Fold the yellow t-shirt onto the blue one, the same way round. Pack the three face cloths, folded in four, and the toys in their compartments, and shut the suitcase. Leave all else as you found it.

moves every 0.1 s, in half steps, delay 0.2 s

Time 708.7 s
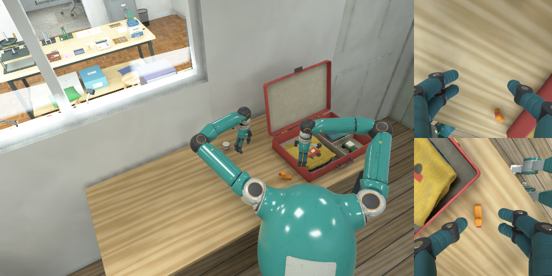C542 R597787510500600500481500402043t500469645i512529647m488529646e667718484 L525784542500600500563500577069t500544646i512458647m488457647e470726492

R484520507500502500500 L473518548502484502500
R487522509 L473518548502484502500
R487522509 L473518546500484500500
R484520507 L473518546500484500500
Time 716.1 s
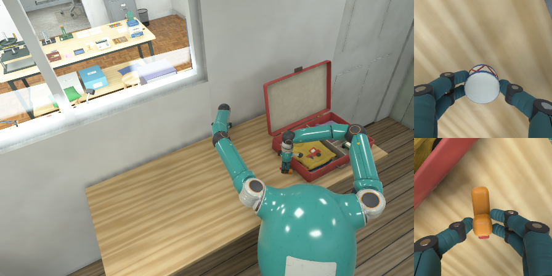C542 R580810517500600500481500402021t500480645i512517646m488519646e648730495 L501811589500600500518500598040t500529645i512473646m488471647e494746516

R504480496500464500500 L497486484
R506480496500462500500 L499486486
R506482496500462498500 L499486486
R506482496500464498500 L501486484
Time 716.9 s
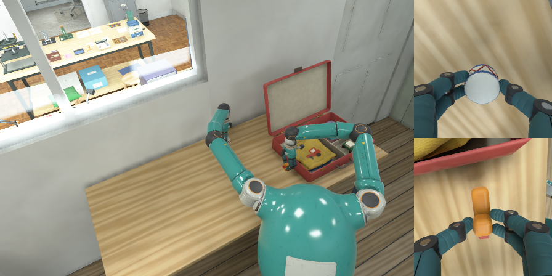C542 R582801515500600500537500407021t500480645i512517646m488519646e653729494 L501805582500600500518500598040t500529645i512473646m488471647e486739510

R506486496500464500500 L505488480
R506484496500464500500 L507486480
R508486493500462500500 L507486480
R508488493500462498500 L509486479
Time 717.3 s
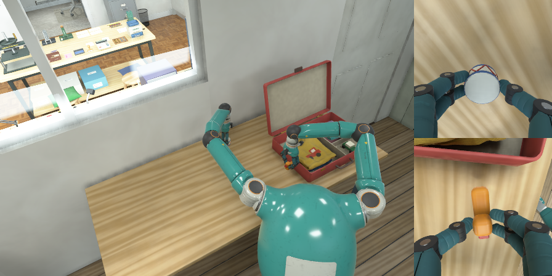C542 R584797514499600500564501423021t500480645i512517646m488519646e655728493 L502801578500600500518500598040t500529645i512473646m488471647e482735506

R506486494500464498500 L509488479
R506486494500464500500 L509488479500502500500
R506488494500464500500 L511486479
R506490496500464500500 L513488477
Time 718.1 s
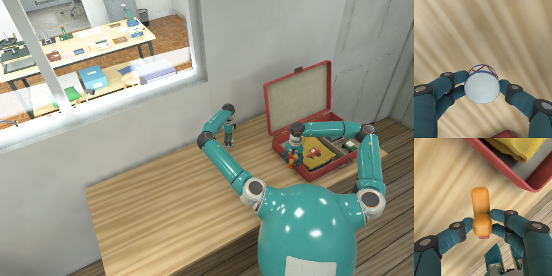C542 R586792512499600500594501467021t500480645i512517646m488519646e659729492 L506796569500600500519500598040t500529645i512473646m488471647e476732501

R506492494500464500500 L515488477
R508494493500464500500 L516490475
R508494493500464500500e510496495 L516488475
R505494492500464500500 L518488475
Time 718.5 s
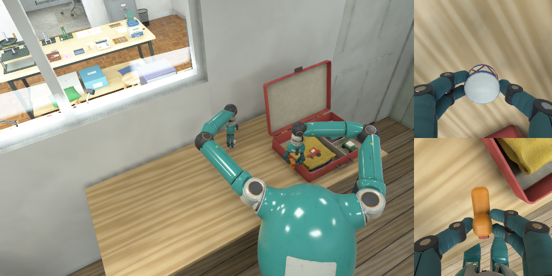C542 R588790510499600500600501495021t500480645i512517646m488519646e661730492 L509794563499600500519500598040t500529645i512473646m488471647e474730498

R505494492500464500500 L520488473
R508494493500464498500 L522488471
R508494493500464498500 L522490471500500498500
R507494492500464500500 L524490470
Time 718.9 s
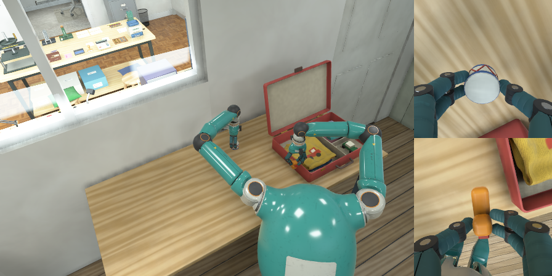C542 R589789509499600500597501523021t500480645i512517646m488519646e663730491 L513791557499600500519500598040t500529645i512473646m488471647e472729496

R507494492500462500500 L526490468
R507496492500462500500i500490497 L526488468e499486492
R507496492500464500500 L528488466
R510496493500464500500 L530490466
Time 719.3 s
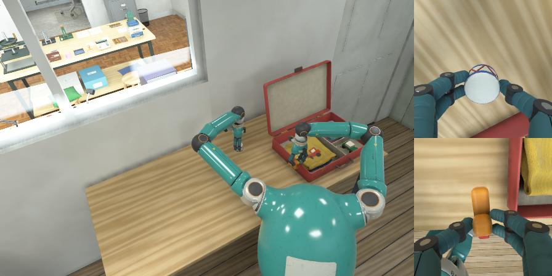C542 R591788507499600500587500550021t500480645i512517646m488519646e665731491 L519789550500600500519500598040t500529645i512473646m488471647e471728494

R510496493500464498500 L530492466
R507496492500464498500 L530490466
R507498490500464500500 L532488464
R509498491500464500500 L534490464
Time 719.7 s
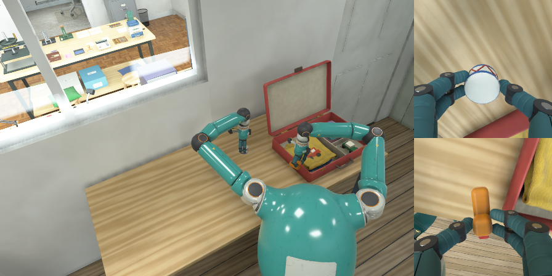C542 R593787505500600500570500572021t500480645i512517647m488519646e667732491 L526787543500600500519500598040t500529645i512473646m488471647e471726493

R509498491500462500500 L534490464
R507498492500464500500e508498495 L534490464
R507498492500464498500 L536490462
R507498490500464498500 L536492462e512484503
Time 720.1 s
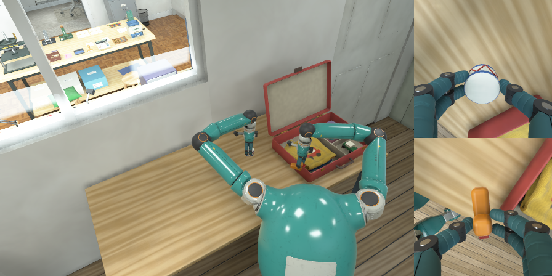C542 R595787503499600500546500589021t500480645i512517647m488519646e669734491 L533784535500600500519500598040t500529645i512473646m488471647e471724492

R507498492500466500500 L536490464
R506500496500480500500 L523494477
hold
R500500500500498500500
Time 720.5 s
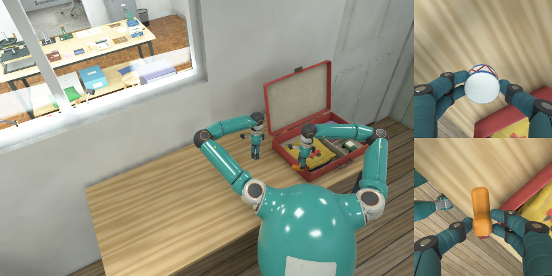C542 R597786501499600500522500598021t500480645i512517647m488519646e671734490 L541782526500600500519500598040t500529645i512473646m488471647e474721493

hold
hold
hold
B500497505
B501493513
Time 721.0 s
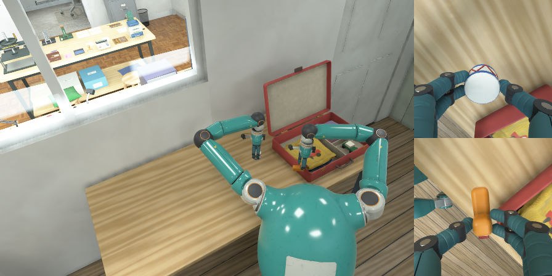C542 R597786501499600500521500598021t500480645i512517647m488519646e671734490 L541782526500600500519500598040t500529645i512473646m488471647e474721493

L502500500 B502488522
B503483531
B504478539
B505474546
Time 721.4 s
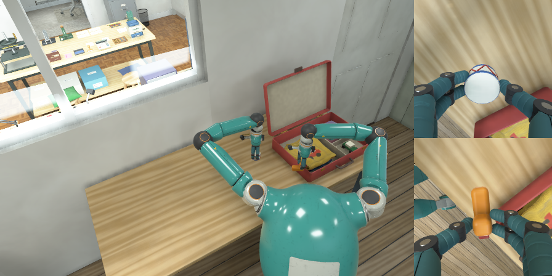C542 R596786502500600500517500599021t500480645i512517647m488519646e671734493 L539782525500600500515500599040t500529645i512473646m488471647e474721489

B505471552
B506469556
B506467561
B507466563
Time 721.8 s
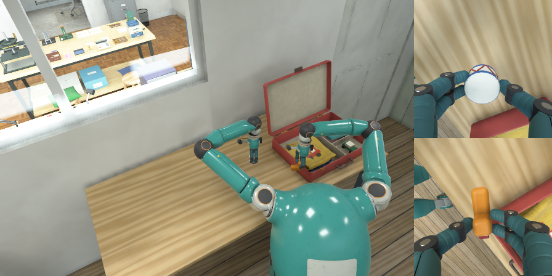C542 R595786504499600500503500600021t500480645i512517647m488519646e670734505 L535783519500600500501500600040t500529645i512473646m488471647e475721474

B507464565
B507464566
B507465564
B507467561
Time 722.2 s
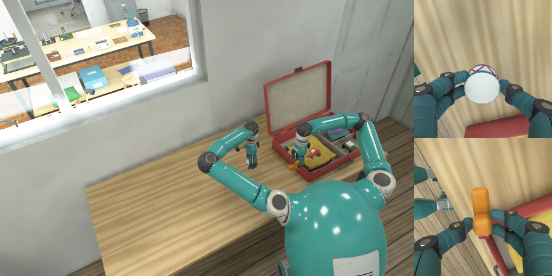C542 R592786506500600500484500599021t500480645i512517647m488519646e665734522 L530783509500600500482500598040t500529645i512473646m488471647e480721454

B506469558
R498500500 B505471553
B505474546
B504478539
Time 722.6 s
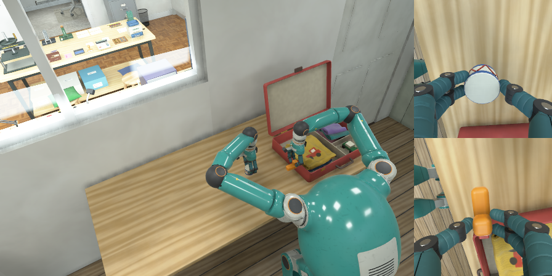C542 R589786507499600500465500594021t500480645i512517647m488519646e657734537 L528783498500600500464500593040t500529645i512473646m488471647e489721435

B503483532
B502487524
B501492514
B500497505
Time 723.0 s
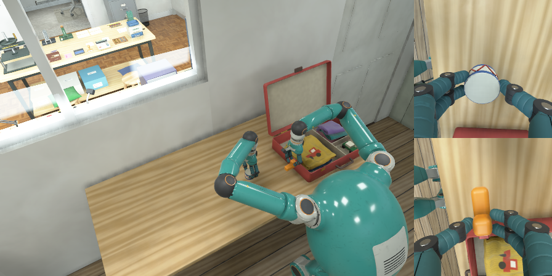C542 R586786508499600500453500588021t500480645i512517647m488519646e650734547 L527782491500600500451500587040t500529645i512473646m488471647e498721422

B500499501
B500496500
B500493500
B500489500
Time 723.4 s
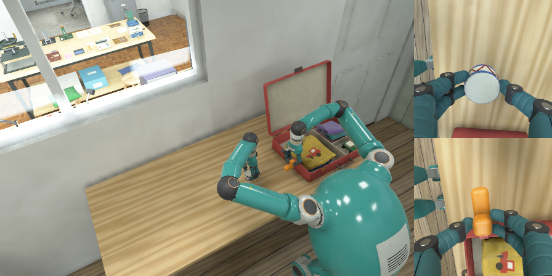C542 R586786508499600500452500587021t500480645i512517647m488519646e650734547 L527782490500600500450500587040t500529645i512473646m488471647e499721421

B500486500
B500484500
B500481501
B500478501
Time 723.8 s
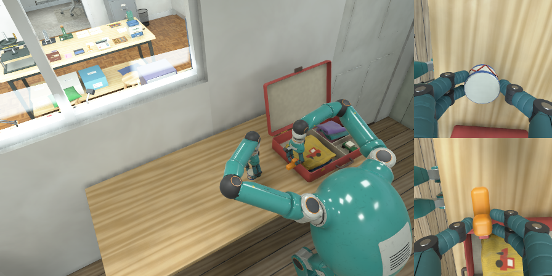C542 R590786510499600500452500588021t500480645i512517647m488519646e653734550 L531783492500600500450500587040t500529645i512473646m488471647e502721423

B500476500
B500474500
B501472501
B501470501
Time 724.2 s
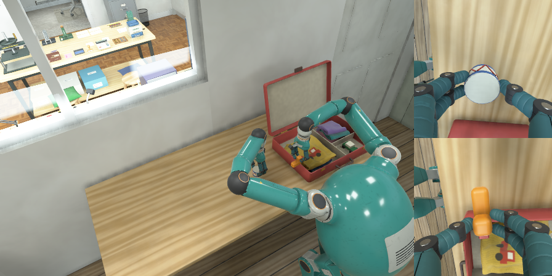C542 R598786515499600500452500587021t500480645i512517647m488519646e661734554 L539782497500600500450500586040t500529645i512473646m488471647e510721428

B500468500
B500467500
B500465501
B500464501
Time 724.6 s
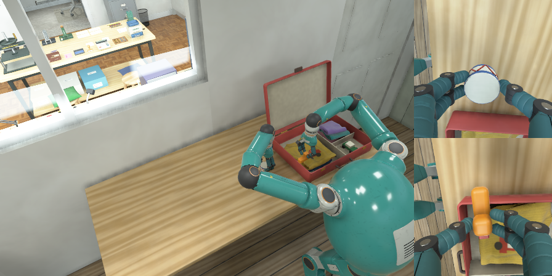C542 R609786521499600500451500587021t500480645i512517647m488519646e673734561 L550783503500600500450500586040t500529645i512473646m488471647e522721435

B500463501
Lt500486496i500510498 B500462501
B500462501
B500462500
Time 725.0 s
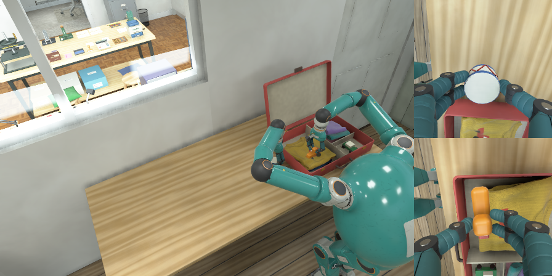C542 R623786529499600500451500587021t500480645i512517647m488519646e686734569 L564783511500600500449500586040t500529645i512473646m488471647e536721442

B500462500
B501461501
B501462501
B500463500
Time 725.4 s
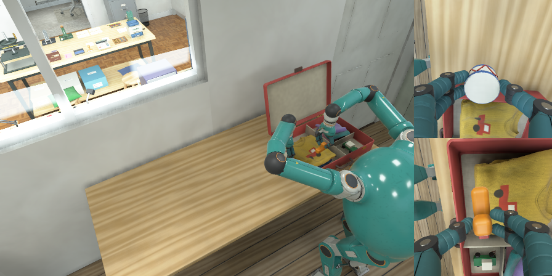C542 R637786538499600500451500587021t500480645i512517647m488519646e701734578 L579783519500600500449500586040t500529645i512473646m488471647e551721451

B500464500
B500464501
B500466501
B500468501
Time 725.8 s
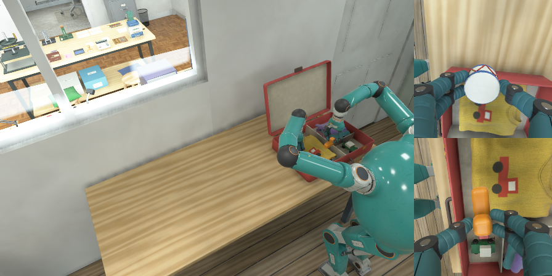C542 R653786547499600500451500587021t500480645i512517647m488519646e718734588 L595782529500600500449500586040t500529645i512473646m488471647e568721461

B500470500
B500471500
B500473501
B500476501
